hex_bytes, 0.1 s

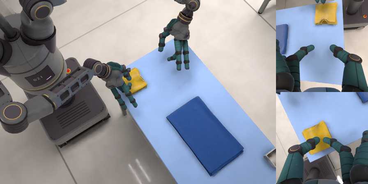R -127 1513 683, 46 88 15, 10 11 -99, 11, tips 0 -23 230, 37 159 211, 0 16 232, -37 160 210. L 108 1480 861, -41 81 -43, -54 17 83, 65, tips 0 48 232, 37 -164 206, 0 -45 235, -37 -165 206. Camera 2396, -4 93 37, 100 5 0

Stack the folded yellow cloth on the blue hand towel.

7F08067FD82881979DE13800800800800800800800800800800800800800800800800800800ADD800800800800800800800800800800800800
